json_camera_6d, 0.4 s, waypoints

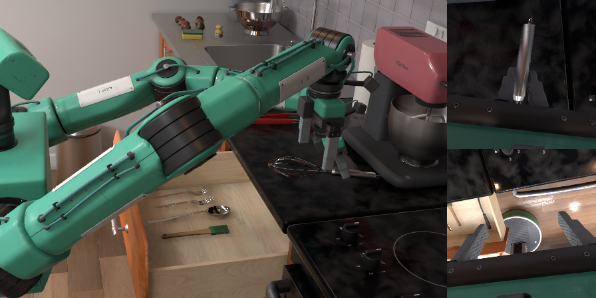R 185 2 1159, -6 89 45, 26 45 -86, 110. L 306 55 1464, 39 82 41, 0 45 -89, 19. Camera 1649, 6 -89 -45
{"right": {"position": [0.185, 0.002, 1.159], "rotation": [0.963, -0.070, 0.262, 0.265, 0.445, -0.855], "gripper": 0.110}, "left": {"position": [0.306, 0.055, 1.464], "rotation": [0.920, -0.350, -0.177, -0.002, 0.447, -0.895], "gripper": 0.019}}

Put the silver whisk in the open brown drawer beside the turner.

{"right": {"position": [0.185, 0.002, 1.160], "rotation": [0.963, -0.070, 0.261, 0.265, 0.445, -0.856], "gripper": 0.110}, "left": {"position": [0.306, 0.048, 1.460], "rotation": [0.919, -0.352, -0.177, -0.001, 0.447, -0.895], "gripper": 0.000}}
